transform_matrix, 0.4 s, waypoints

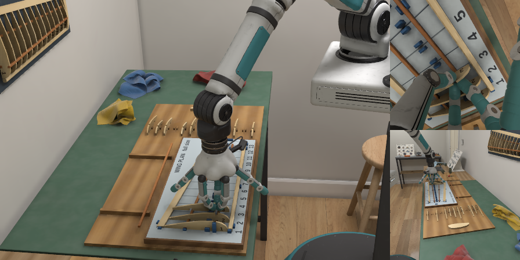R 316 557 57, 0 0 -100, -22 98 0, 7, tips 0 -10 147, 113 -37 129, 7 9 147, -7 9 147, -110 -36 132. Base. Camera -86 1622 840, 34 -82 -46, -93 -36 -5
matrix: -0.975 -0.221 0.002 0.316 -0.221 0.975 0.000 0.557 -0.002 -0.001 -1.000 0.057; gripper: 0.007; thumb: 0.000 -0.010 0.147; index: 0.113 -0.037 0.129; middle: 0.007 0.009 0.147; ring: -0.007 0.009 0.147; little: -0.110 -0.036 0.132
base: 0.000 0.000 0.000

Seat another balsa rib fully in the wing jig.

gripper: 0.000; thumb: 0.000 -0.006 0.146; index: 0.112 -0.037 0.130; middle: 0.004 0.005 0.145; ring: -0.002 0.003 0.147; little: -0.112 -0.036 0.129
